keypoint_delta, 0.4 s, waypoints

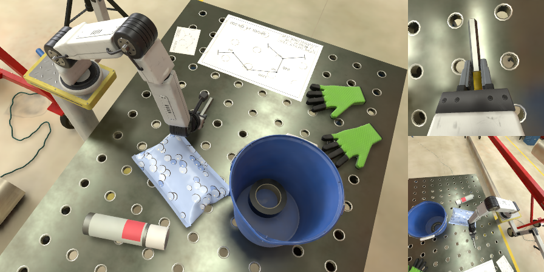R -1 979 619, 33 68 66, 90 0 -45, 17. Camera 995, 1 88 48, 100 -1 0

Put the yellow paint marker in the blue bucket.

R503464496522499490492499504
